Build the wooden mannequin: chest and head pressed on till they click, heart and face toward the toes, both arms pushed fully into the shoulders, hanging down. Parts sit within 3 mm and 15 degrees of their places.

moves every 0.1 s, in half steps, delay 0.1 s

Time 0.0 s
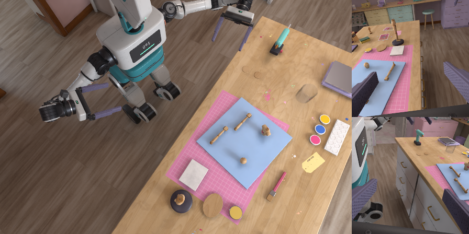C568 R419725367579541546550501414128e336757370 L550724431457538418411500546128e549749533

hold
R500496500 L500496500
R500488500e500488500 L500488500e500488500
R500476500e500476500 L500476500e499474502
R500464500e500464500 L500464500e500464500
R500454500e501456498 L500454500e502460494
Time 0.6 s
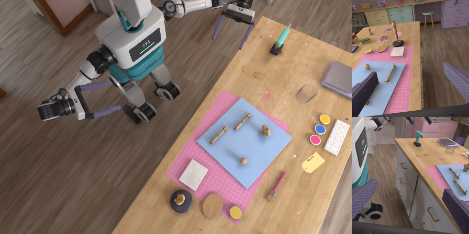C568 R419721367579541546550501414128e336754369 L550720431457538418411500546128e549746533

R500448500e501450498 L500448500e502456494
R500452500e501452498 L500450500e501454498
R500458500e500456500 L500458500e499456502
R500460500e499460502 L500460500e499458502
R500456500e500456500 L500456500e500456500
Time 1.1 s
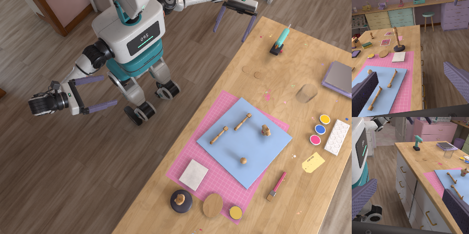C568 R419708367579541546550501414128e336741369 L550707431457538418411500546128e549734532

R500456500e500456500 L500456500e500456500
R500458500e500458500 L500458500e499458502
R500460500e500460500 L500460500e499460502
R500460500e500462500 L500462500e500460500
R500460500e500460500 L500460500e500460500
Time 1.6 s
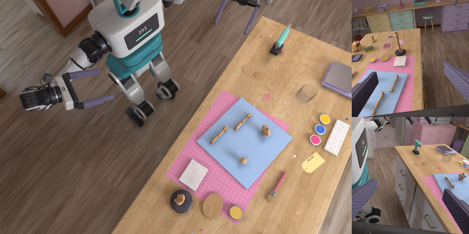C568 R419696367579541546550501414128e336730369 L550695431457538418411500546128e549722532

R500462500e499460502 L500460500e500460500
R500458500e500458500 L500458500e500458500
R500458500e500460500 L500460500e500458500
R500466500e499466502 L500466500e498460506
R500480500e500478504 L500478500e496470509
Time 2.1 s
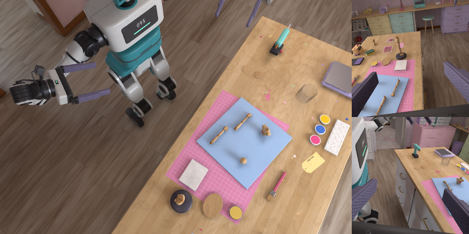C568 R419685367579541546550501414128e336718369 L550684431457538418411500546128e549711532

R500492500
hold
hold
hold
hold
B501500499
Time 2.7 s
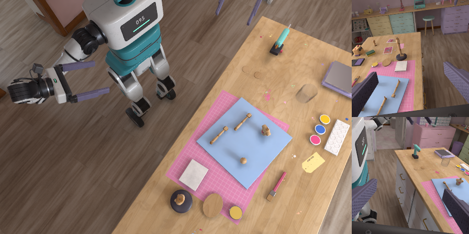C568 R419683367579541546550501414128e336715370 L550682431457538418411500546128e549707533

B505500492
B513500480
R501500498 B523499465
L502502494 B533499452
R499502497 L500502494 B540498442
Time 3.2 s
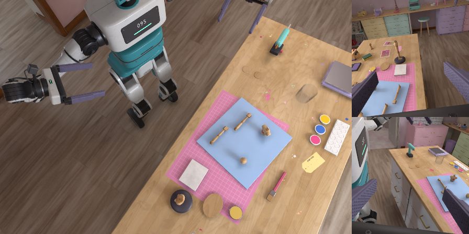C568 R416683363582541540543501410128e333715371 L552682417451538421415501553128e556707522

B544497434
L499500497 B547497430
B548497428
B546497430
B543497435
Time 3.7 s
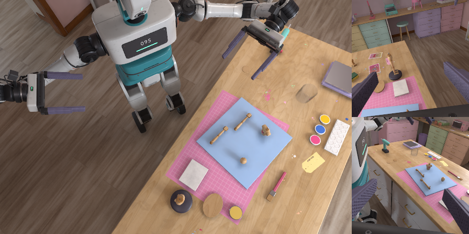C568 R403683348590541517519501402128e326716378 L548683365432538437432500573128e579707468

B538498444
B530499454
L501498503 B522499467
B513499481
R499498502 L500498504
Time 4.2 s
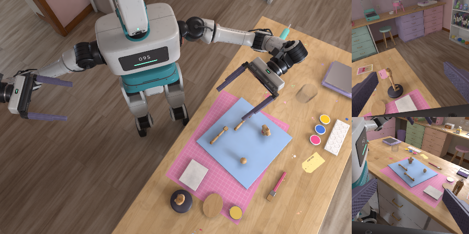C568 R392683341591541501501501400128e321716384 L538682331422538450446500584128e587707422

R502498501 L502498505
hold
hold
hold
hold
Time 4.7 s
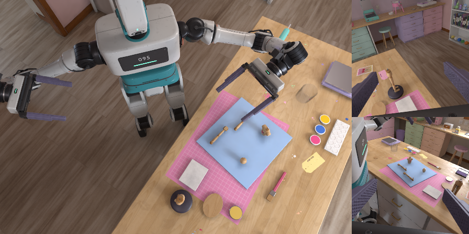C568 R392683341591541501501501400128e321715384 L538682332422538450446500584128e587707421

L500500500
hold
hold
hold
L504514517502492501460
L506530534503484499460e509460615
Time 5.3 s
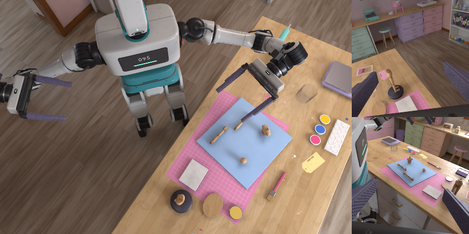C568 R392683341591541501501501400128e321715384 L538683332422538449445500584128e587707420

L506534541503484497460e503404649
L507532531503486497500e483364633
L514534520504486500460e468376599
L520532521504486500475e465412574
L518532524503486499500e467444558
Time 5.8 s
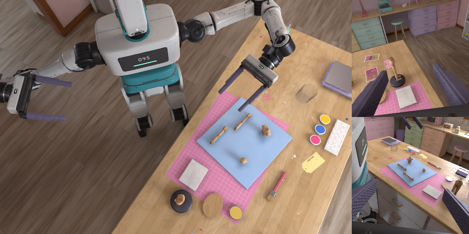C568 R392683341591541501501501400128e321716384 L540692340431541440433498575088e584683452

L524538526503482499500e466460555
L542562531507474498500e458464563
L558580533508468497500
L568588530508464497500
L572588524510462497500
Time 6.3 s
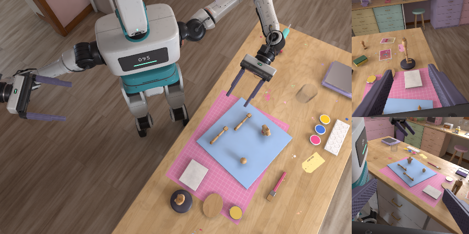C568 R392683341591541501501501400128e321715384 L552708348448545427418497557069e573671469

L576590519510464497500
L578590515510464497500
L579590511510462495500
L578590509510462495500
L577590506510464497500
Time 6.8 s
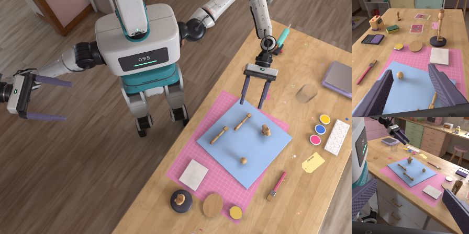C568 R392683341591541501501501400128e321715384 L573733352477552418403495524069e569669475

L578590504510464497500
L577592500508462495500
L572594496508462495500
L567596492510462497500
L559592486510464497500
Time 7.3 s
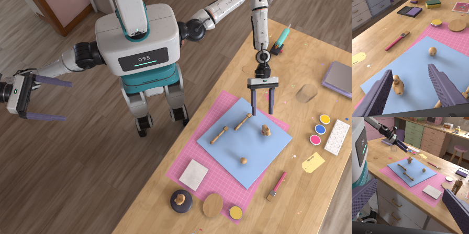C568 R392683341591541501501501400128e321715384 L593758352507558419401498489069e575674468

L543580482508468497500
L528560483505476498500
L513532490503488499500
hold
hold
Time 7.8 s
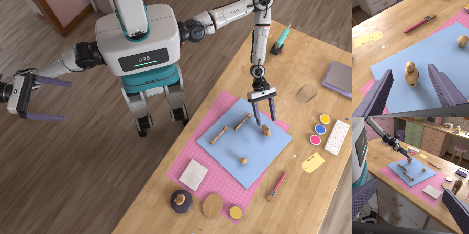C568 R392683341591541501501501400128e321715384 L602774349524562425405500469069e583682455

hold
L500500500
L500500500500500500492
L502508494
L504522489500498500500
L507538481
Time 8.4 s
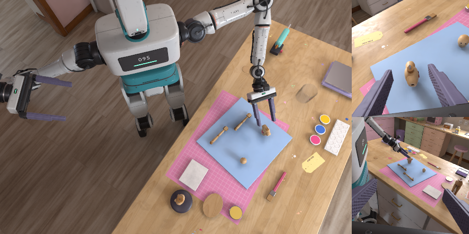C568 R392683341591541501501501400128e321715384 L602775348525562426405500469069e583683455

L509548476
L508548473498498499500
L506544479
L506534483
L505526487
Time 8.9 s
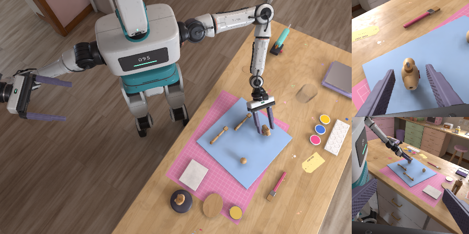C568 R392683341591541501501501400128e321715384 L604787342526561425405500467061e586694448

L501518492
hold
hold
L501498503500500500460
L502500501500500500460
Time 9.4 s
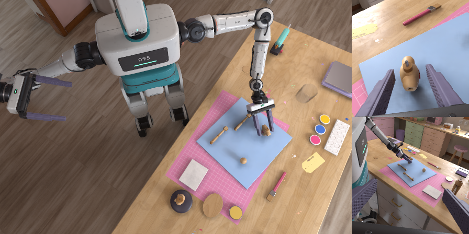C568 R392683341591541501501501400128e321715384 L605790340526561425405500467061e587698446

L500500500502500501460
hold
hold
L500500500498500499460
L500500500498500499490
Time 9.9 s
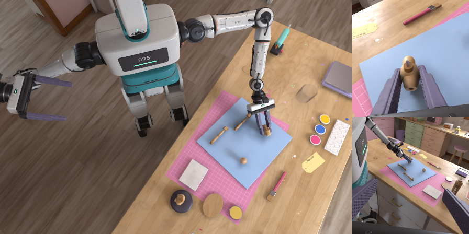C568 R392683341591541501501501400128e321715384 L605790340526562426405500467033e587697446

L500490500500500500490
L500478500500500500490
L496464499500504500500
L493454497500510500500
L486458497500518500500
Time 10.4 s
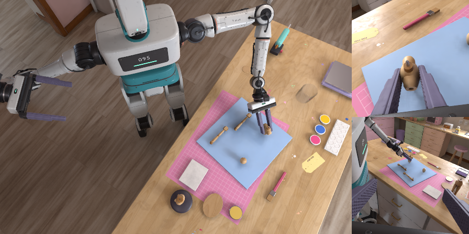C568 R392683341591541501501501400128e321715384 L604784340524562425405500469032e586695447

L475466497500528500500
L472472496500534500500
L470474495500536500500
L469474497499536502500
L471474497500536500500e499482497
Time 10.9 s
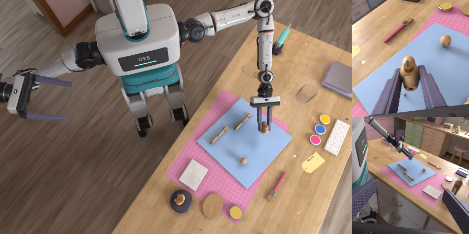C568 R392683341591541501501501400128e321715384 L597776339502562421400500497032e585688451

L469474497500536500500
L471476497500534500500
L477478498500528500500
L481484499500522500500
L487490499499512502500
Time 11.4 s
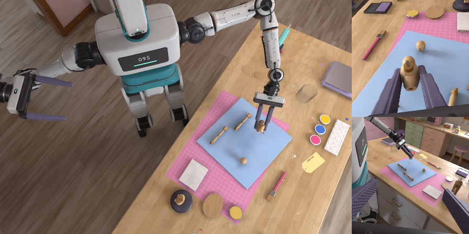C568 R392683341591541501501501400128e321715384 L590769339479562424404500527032e585686450

hold
L500500500500500500500
L500500500
hold
L485488488500502500500
L464472471500504500500
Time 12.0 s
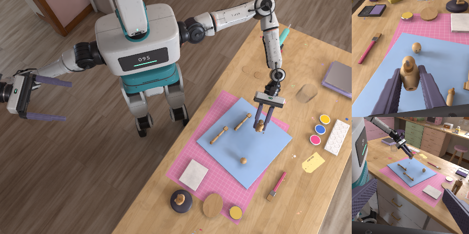C568 R392683341591541501501501400128e321715384 L589768339476562425405500531032e585686449

L443462452500504500500
L428458442500506500500
L426460441500506500500
L431462446500506500500
L435464445499506502500
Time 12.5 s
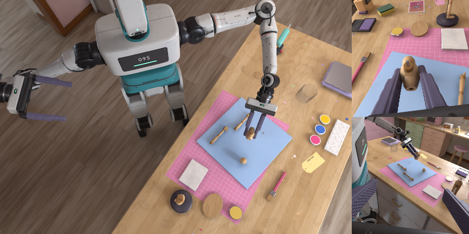C568 R392683341591541501501501400128e321715384 L571758325472562427407500536032e587689445

L435462441499504502500
L431460435498504499500
L423458432499504497500
L420458430500506500500
L419460432500506500500
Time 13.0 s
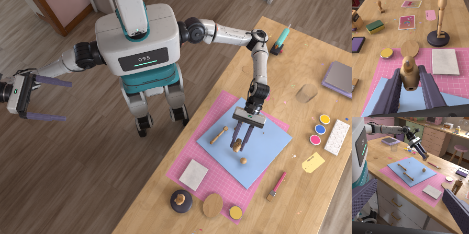C568 R392683341591541501501501400128e321715384 L552747308468562428409500541032e585718432

L421464433498506499500
L421464433498506499500
L419464432500506500500
L419466432500506500500
L419468432497506501500
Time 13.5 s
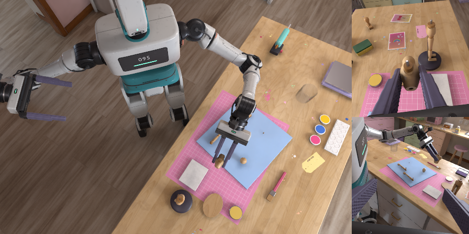C568 R392683341591541501501501400128e321715384 L530737289464562431411500546032e577727403

L417470432497506501500
L416472433500506500500
L417474432500506500500
L417478432498506499500
L417488432498506499500
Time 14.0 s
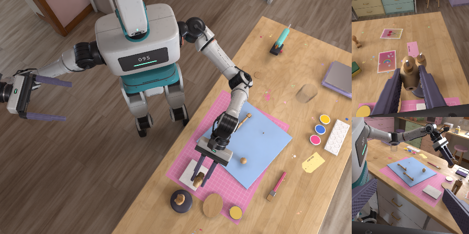C568 R392683341591541501501501400128e321715384 L507730270459562433415500552032e562723378

L421500433497506501500
L437520446499504502500
L459532463500502500500
L481524482
L495508496497500501500
